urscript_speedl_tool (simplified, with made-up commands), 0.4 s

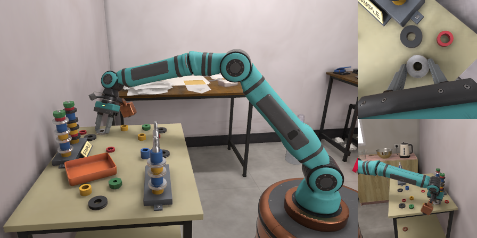R -350 473 1127, -22 90 -38, -87 0 50, 50. Camera 489, 0 35 94, 100 1 0

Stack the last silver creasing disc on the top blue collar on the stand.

speedl(in_tool([0.087, -0.089, -0.073, -0.01, 0.01, -0.01]), a=5)
rq_move(161)
